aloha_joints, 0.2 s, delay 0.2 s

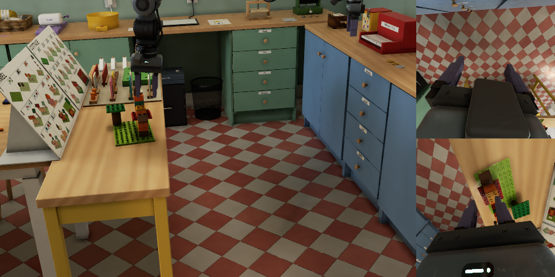R joints -45 82 -91 85 41 -5 -10, -249 -596 911, -9 -3 -100, -99 -14 9, 41. L joints 12 -2 -10 88 2 -100 8, 495 171 946, 0 0 -100, 0 -100 0, 94. Torso joints 607. Base. Camera 155 -2036 1389, -13 91 -40, 99 13 -4
[0.204, -0.028, -0.175, 1.536, 0.042, -1.741, 0.136, 1.00, -0.787, 1.423, -1.592, 1.479, 0.720, -0.080, -0.177, 0.44, 0.607, 0.000, 0.000, 0.000]

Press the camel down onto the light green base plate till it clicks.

[0.204, -0.029, -0.174, 1.535, 0.041, -1.741, 0.135, 1.00, -0.710, 1.538, -1.523, 1.686, 0.441, -0.212, 0.062, 0.44, 0.607, 0.000, 0.000, 0.000]
